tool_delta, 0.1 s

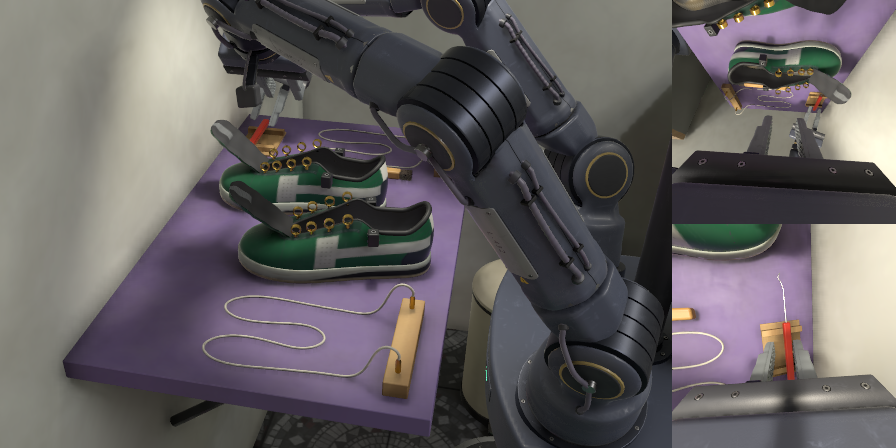R -128 578 1271, -33 94 -10, -93 -30 19, 24. L -72 415 1001, 16 77 62, -97 0 24, 30. Base. Camera 645, 0 54 84, 100 0 0

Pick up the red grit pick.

R501500504 L500500500
